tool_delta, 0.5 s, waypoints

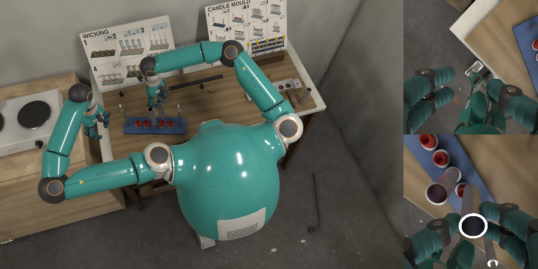R -206 1146 773, 0 100 0, 51 0 86, 17, tips 0 -17 145, 12 16 147, -12 17 147. L -404 1070 597, -1 100 0, 51 0 86, 31, tips 0 24 145, 12 -23 147, -12 -24 146. Base. Camera 2193, -2 88 47, 100 2 0

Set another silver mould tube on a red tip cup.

R491484513499500500485t500513495i500491497m500489496 L500500500500500500499t500500500m500499500 B500500500
